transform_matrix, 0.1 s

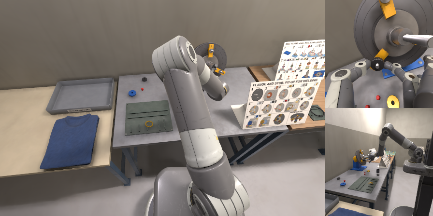R 754 -83 1046, 90 10 -43, -9 -91 -41, 34, tips 0 -34 175, 30 119 162, 0 24 176, -30 119 162. Base. Head 0 54. Camera 14 158 1693, 59 0 -81, 0 -100 0
matrix: 0.430 -0.091 0.898 0.754 -0.406 -0.908 0.102 -0.083 0.807 -0.409 -0.427 1.046; gripper: 0.034; thumb: 0.000 -0.034 0.175; index: 0.030 0.119 0.162; middle: 0.000 0.024 0.176; ring: -0.030 0.119 0.162
base: 0.000 0.000 0.000
head: -0.001 0.940

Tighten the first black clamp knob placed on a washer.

matrix: 0.355 -0.254 0.900 0.754 -0.734 -0.672 0.100 -0.084 0.579 -0.696 -0.425 1.046; gripper: 0.018; thumb: 0.000 -0.010 0.168; index: 0.030 0.110 0.168; middle: 0.000 -0.006 0.163; ring: -0.030 0.111 0.168
